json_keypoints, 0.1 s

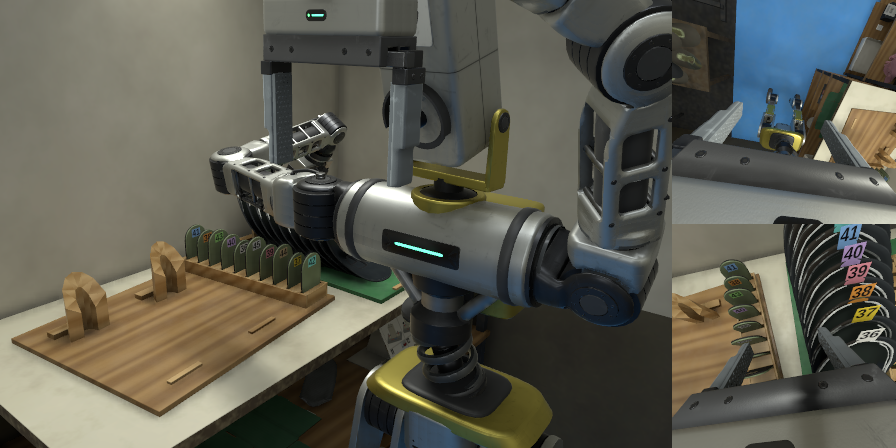R -297 -608 236, 2 -55 -83, -100 -6 1, 91. L 395 84 531, 0 0 -100, 0 -100 0, 110. Base. Camera 753 372 628, -74 -59 -31, -63 78 1
{"right": {"points": [-300.0, -541.8, 335.6, -242.1, -604.9, 234.9, -352.8, -611.0, 236.2]}, "left": {"points": [394.8, 84.3, 651.2, 395.0, 19.2, 531.3, 394.8, 149.2, 531.1]}, "base": [0.0, 0.0, 0.000]}

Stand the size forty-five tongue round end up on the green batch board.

{"right": {"points": [-255.6, -565.9, 320.8, -196.3, -613.9, 212.8, -306.8, -623.1, 213.1]}, "left": {"points": [394.8, 84.4, 651.2, 394.9, 19.2, 531.3, 394.8, 149.2, 531.1]}, "base": [-0.1, 0.0, 0.000]}
